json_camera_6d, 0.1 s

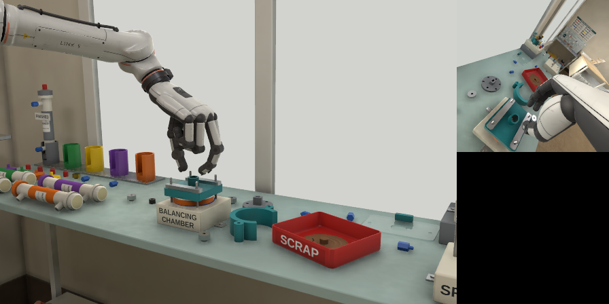R -79 28 1059, 1 98 18, 91 7 -41, 36, tips 21 38 177, 34 95 178, 9 95 178, -14 57 94, -31 56 85. Camera 375, -1 -98 -19
{"arm": {"position": [-0.079, 0.028, 1.059], "rotation": [0.411, -0.172, 0.895, 0.912, 0.066, -0.406], "gripper": 0.036, "thumb": [0.021, 0.038, 0.177], "index": [0.034, 0.095, 0.178], "middle": [0.009, 0.095, 0.178], "ring": [-0.014, 0.057, 0.094], "little": [-0.031, 0.056, 0.085]}}

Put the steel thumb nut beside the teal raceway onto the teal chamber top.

{"arm": {"position": [-0.069, 0.037, 1.009], "rotation": [0.220, -0.189, 0.957, 0.975, 0.032, -0.218], "gripper": 0.036, "thumb": [0.022, 0.037, 0.177], "index": [0.033, 0.095, 0.178], "middle": [0.009, 0.096, 0.178], "ring": [-0.014, 0.057, 0.093], "little": [-0.030, 0.056, 0.084]}}
